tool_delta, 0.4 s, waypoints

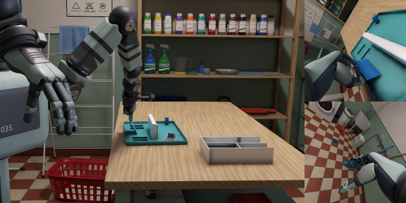R -160 136 540, 0 100 0, 84 0 -54, 81, tips 13 -10 103, 18 89 104, 3 90 105, -11 90 102. L -89 361 1465, -7 100 1, 11 1 -99, 13, tips 15 -21 91, 15 -55 92, 5 -38 54, -8 -33 50. Base. Camera 419, 0 19 98, 100 -1 0

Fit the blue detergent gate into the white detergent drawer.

R500501501500500500500 L525501481499449501487t500497498i500504498m500500500r500499499 B500500500
